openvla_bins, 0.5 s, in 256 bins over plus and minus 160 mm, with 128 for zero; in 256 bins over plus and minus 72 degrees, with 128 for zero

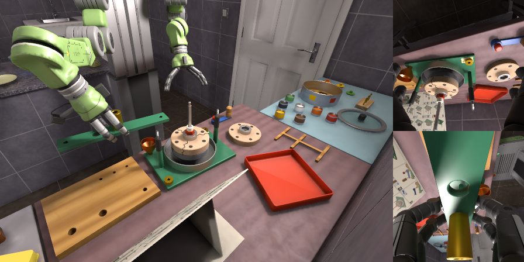R -228 0 574, 31 61 73, -57 -50 66, 26, tips 18 -22 145, 18 20 145, -18 27 146, -18 -26 146. L -47 -197 926, 15 96 22, 93 -21 31, 126, tips 18 91 135, 18 -91 135, -18 -91 135, -18 91 135. Base. Camera 590, 1 -80 -59

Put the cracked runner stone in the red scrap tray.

129 130 127 128 128 128 21 128 128 128 128 128 128 128 128 128 128 128 128 129 130 127 128 128 128 255 128 128 128 128 128 128 128 128 128 128 128 128 199 103 128
